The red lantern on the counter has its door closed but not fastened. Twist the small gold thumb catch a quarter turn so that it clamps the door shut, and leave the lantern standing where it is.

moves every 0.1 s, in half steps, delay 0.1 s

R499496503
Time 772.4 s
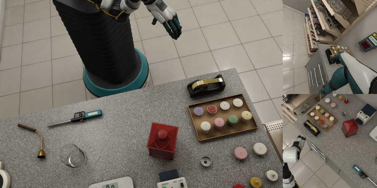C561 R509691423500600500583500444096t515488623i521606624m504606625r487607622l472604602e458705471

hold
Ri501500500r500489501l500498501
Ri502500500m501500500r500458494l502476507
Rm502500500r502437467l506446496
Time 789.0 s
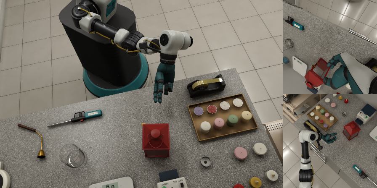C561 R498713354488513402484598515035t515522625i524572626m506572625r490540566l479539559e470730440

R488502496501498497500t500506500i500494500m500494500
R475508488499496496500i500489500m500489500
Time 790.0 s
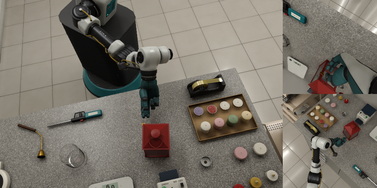C561 R483721338503514401497599514012t515534624i524560625m506561625r490540566l479539560e458744428

R494498473
R497498478
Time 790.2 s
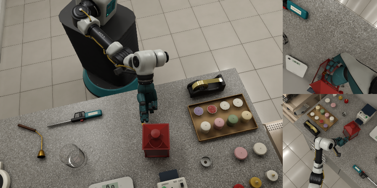C561 R483721335505514401498599514012t515533624i523561626m506561625r490540566l478539560e457743427

R499496484
R499496488
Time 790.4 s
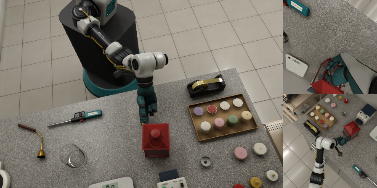C561 R483721333505514401498599514012t515533624i523561626m506561625r490540566l478539560e456742426

hold
hold
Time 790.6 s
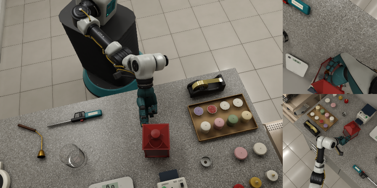C561 R483721332505514401498599514012t515533624i523561626m506560625r490540566l478539560e456741426

hold
R497496502t500505500i500494500m500495500
R495496503
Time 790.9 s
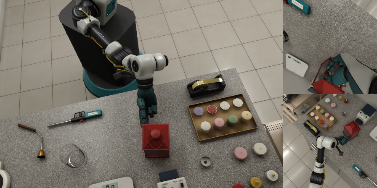C561 R483721332505514401498599514010t515534624i523559626m506559626r490540566l478539560e456741426

Rt500505500i500494500m500494500
Rt500504500i500494500m500494500
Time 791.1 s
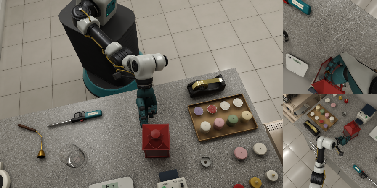C561 R483721332505514401498599514002t515538624i524555626m506555626r490540566l478539560e456742426

Rt500504500i500499499
R499494503t500502500i500498499m500499499
